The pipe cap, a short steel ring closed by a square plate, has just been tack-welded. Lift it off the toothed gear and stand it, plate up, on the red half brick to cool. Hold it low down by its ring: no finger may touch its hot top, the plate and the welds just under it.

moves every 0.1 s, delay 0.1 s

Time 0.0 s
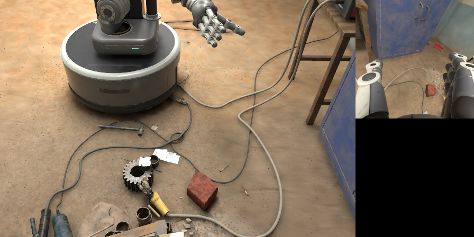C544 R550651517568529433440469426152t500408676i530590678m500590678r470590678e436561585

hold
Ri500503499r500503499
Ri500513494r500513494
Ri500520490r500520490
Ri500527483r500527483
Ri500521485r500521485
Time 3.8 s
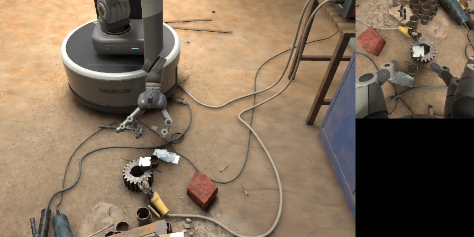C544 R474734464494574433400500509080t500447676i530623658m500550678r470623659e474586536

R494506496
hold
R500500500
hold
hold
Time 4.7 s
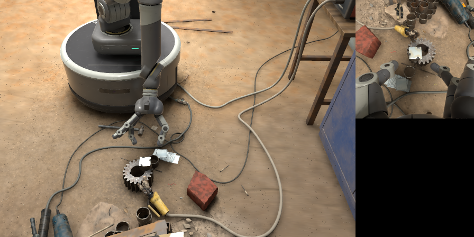C544 R472739460494574433400500510080t500447676i530623658m500550678r470623659e473591530

R498519481
R498520482t500504500m500496500r500502498
R498518484t500503500i500501499m500494500
R499515486t500512499i500498502m500482498r500499501
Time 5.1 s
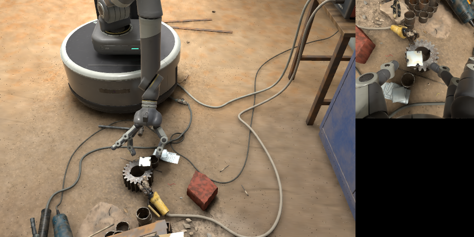C544 R471747452493574434401500510076t500449676i530623658m500548678r470622659e474599522

R498513489t500503500i500501499m500495500r500502498
R498510491t500499500i500502498m500504501r500504497
R499507493t500497500
R499505496i500503497r500502498
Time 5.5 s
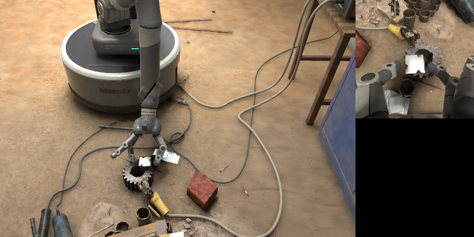C544 R470753447493574433401500510067t500453676i530622659m500543678r470623659e474605517

R500502498m500502500r500501499
hold
Ri500504496
R500500500
Rt500504500i500503497m500496500
Rt500512500m500488500
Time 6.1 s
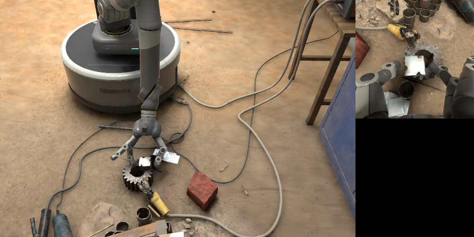C544 R470754447493574433401500510071t500452676i530622659m500546678r470624657e474606516

Rt500512500m500488500
Rt500512500i500503497m500487500
Rt500502499m500497499
Rt500504499i500501499m500493498r500497503
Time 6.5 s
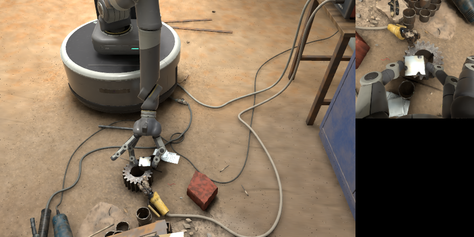C544 R470754447493574433401500510048t500463676i530621660m500534679r470624657e474606516

Rt500507498i500498502m500489497r500493506
Rt500508498i500494505m500488497r500493506
R500499500t500508498i500492506m500488497r500492506
R500495500i500492506r500492506
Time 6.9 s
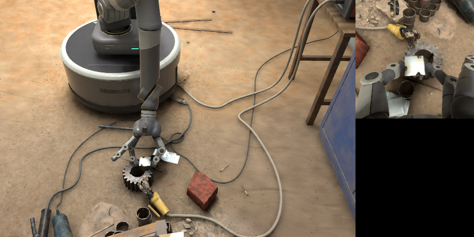C544 R470754447493574433401500510045t500464675i530618663m500532678r470619662e474606516

R501491499i500494504r500492506
R504485498i500495503r500492505
R507480497i500496503r500492505
R514475494i500495503r500493504
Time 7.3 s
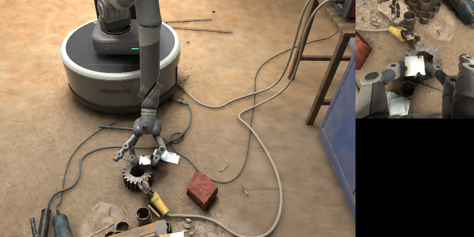C544 R471750446493574433401500510045t500464675i530609670m500532678r470610669e474603518

R522475492r500493504
R530477488500499500500i500499500r500494503e519491522
R537481485500498500500i500498501r500495502e524497522
R542485483500497500500i500497502r500496502e528504520
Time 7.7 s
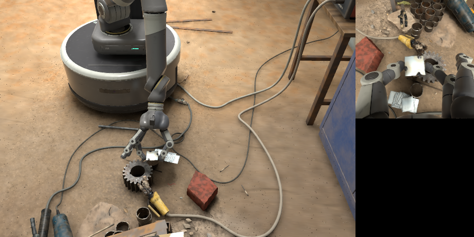C544 R480739442494574433400500509045t500464675i530604672m500532678r470601674e478597527

R543490482500497500500i500496502r500496502e531511519
R543495482500498501500e535518518
R544499482500498500500e539525519
R542503483499497500500i500498501r500498500e542532522
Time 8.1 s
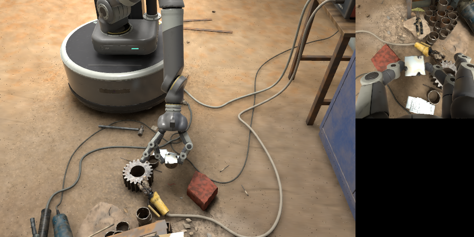C544 R499735435496575434400500506045t500464675i530600674m500532678r470596676e492602535

R539506484499497500500e546543527
R537509484499498500500e545552529
R535513485499498500500e537555523
R529517489e523546512
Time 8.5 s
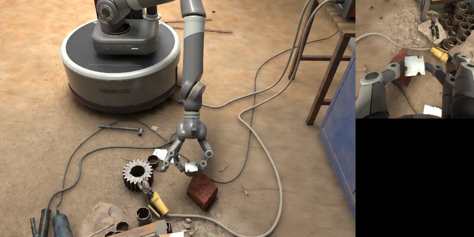C544 R517738427499575433400500502045t500464675i530599675m500532678r470594676e512621547

R520519493499499500500e512534504
R510517495e505522498
R504513497e500510495
R501506499e499503495
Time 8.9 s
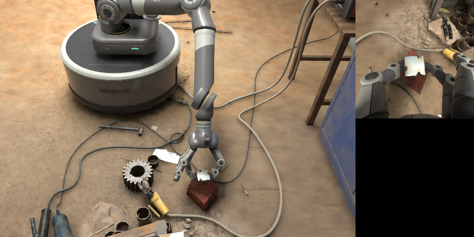C544 R527746423500574433400500500045t500464675i530599675m500532678r470594676e519639550

Re499499498
R500500500
hold
hold
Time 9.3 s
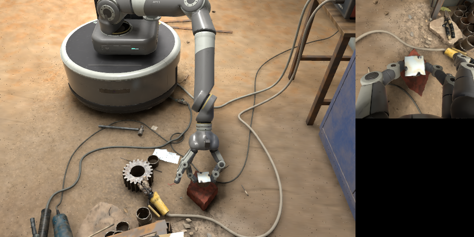C544 R527747423500574433400500500045t500464675i530599675m500532678r470594676e519639550

R499502500
R499507500
R500510500
R501511500
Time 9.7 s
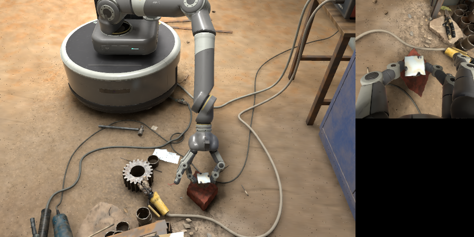C544 R527749423500574433400500500045t500464675i530599675m500532678r470594676e519640549

R501510500
R500509501
R500507501
R500505500
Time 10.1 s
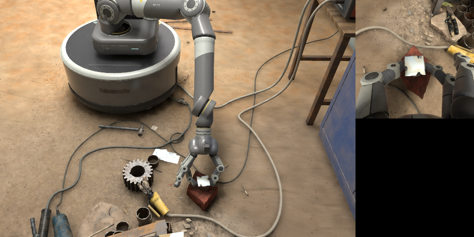C544 R527754423500574433400500500045t500464675i530599675m500532678r470594676e519643548

hold
R500500500501500500500
hold
hold
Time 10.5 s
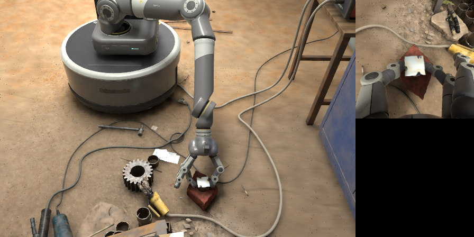C544 R527755423500574433400500500045t500464675i530599675m500532678r470594676e519644548

Rt500507499i500499500m500489498
Rt500503500m500495499
Rt500499500i500501500m500501500
Rt500498500i500501500m500502500
Rt500497500m500503500
Rt500496500m500504500
Rt500492500i500509494m500508500r500512495
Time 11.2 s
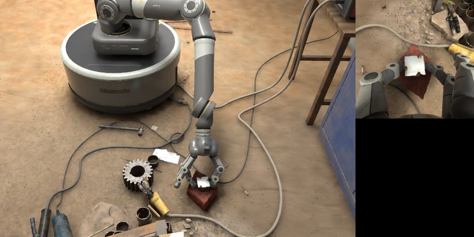C544 R527755423500575433400500500050t500462676i530599675m500535678r470594676e519644548

R500500499t500494500i500515491m500507500r500517491
Ri500516490m500505500r500519489
Rt500498500i500515489r500516489
Rt500498500i500510492m500502500r500513490
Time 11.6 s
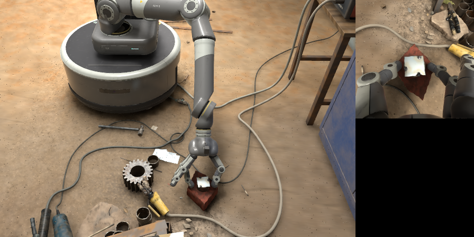C544 R527755423500575433400500500063t500456675i530614666m500542678r470613666e519644548

R500498502t500490500i500508493m500510500r500509493
R500494505t500484500m500516500
R500489509m500513500r500503498
R500485513
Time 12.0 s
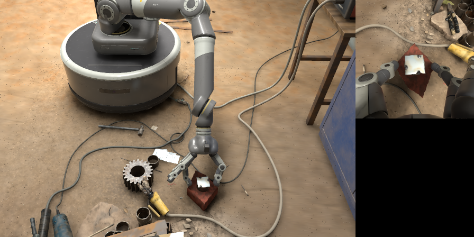C544 R527753425500575433400500500086t500445676i530623658m500554678r470624657e519642548

R500480517t500496500i500501499
R500476521
R500471523500500500500r500502498
R500467524
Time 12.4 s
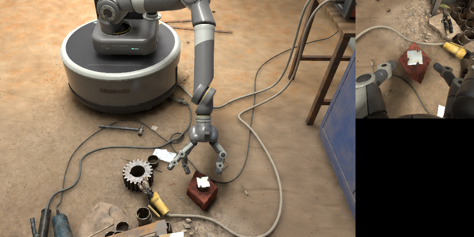C544 R527744433500574433400500500095t500440676i530624657m500558678r470623659e519632554

R499468522
R499473517
R499480512
R499486508
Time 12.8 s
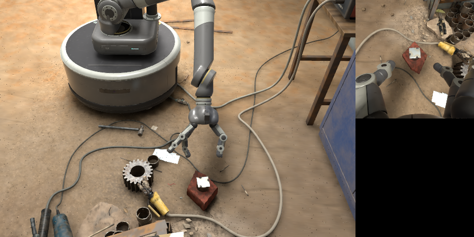C544 R527731442501574433400501500095t500440676i530625657m500558678r470623659e518621565

R500492504
hold
hold
hold
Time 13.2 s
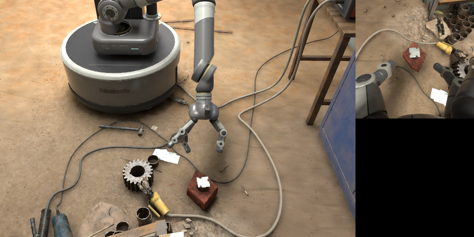C544 R527728443500575433400500500095t500440676i530625657m500558678r470623659e519619570

hold
hold
hold
hold
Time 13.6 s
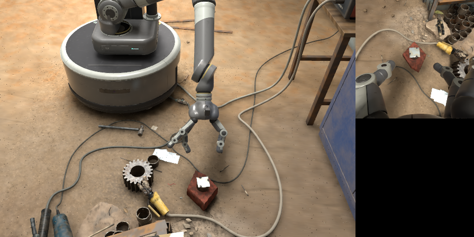C544 R527728443500575433400500500095t500440676i530625657m500558678r470623659e519620570

hold
hold
hold
hold
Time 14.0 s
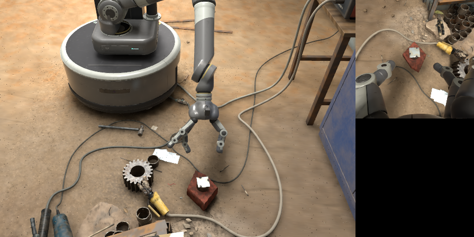C544 R527728443500575433400500500095t500440676i530625657m500558678r470623659e519620570

done
